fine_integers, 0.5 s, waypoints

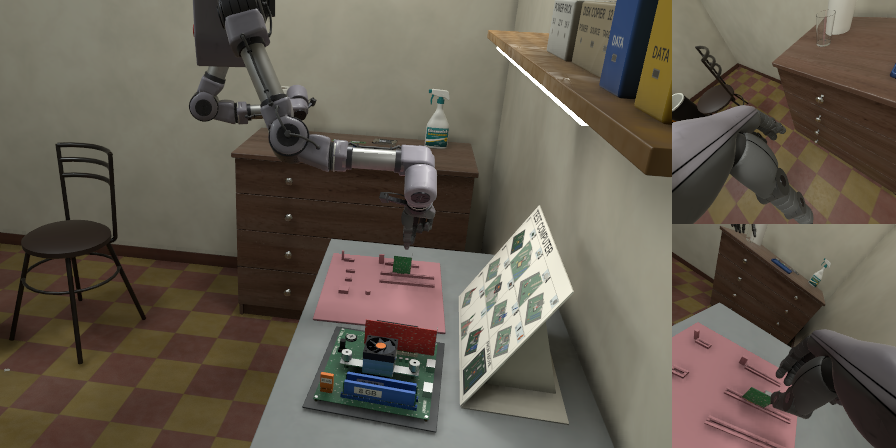R 457 -407 107, -3 5 -100, 32 95 4, 18, tips 15 31 125, 22 65 126, 5 62 126, -11 40 66, -27 38 59. L 219 359 139, 38 3 -92, 69 -67 27, 96, tips 15 12 123, 26 -105 124, 5 -106 125, -16 -106 122, -40 -102 103. Base. Camera 89 -1758 713, 12 92 -38, 99 -11 4
45740,-40653,10728,-5056,-30583,-724,1779,1475,3064,12455,2203,6468,12553,500,6218,12565,-1133,4045,6630,-2707,3770,5922,21852,35908,13902,26948,12085,5561,9600,1503,1198,12309,2592,-10543,12444,500,-10619,12530,-1612,-10640,12166,-3973,-10204,10318,0,0,0

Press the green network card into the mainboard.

45823,-40644,10481,-3766,-31197,-52,734,1520,3552,12310,2184,6092,12428,500,5900,12405,-1134,4036,6412,-2707,3720,5800,21869,35906,13910,26943,12080,5560,9600,1500,1195,12310,2592,-10540,12445,500,-10616,12531,-1612,-10641,12165,-3972,-10202,10318,-2,-8,0
